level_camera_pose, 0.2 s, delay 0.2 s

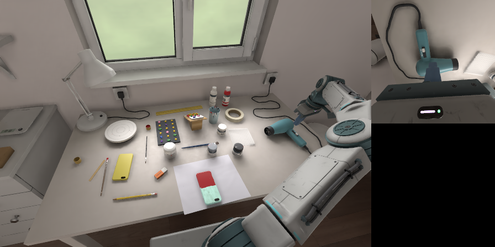R 551 549 609, -7 99 13, -93 -1 -36, 0. Base. Head -11 42. Camera 1421, 0 67 74, 100 0 0
R638637402493599513407499464000 B500500500 E500500

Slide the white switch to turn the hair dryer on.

R643637403494599514407500463000
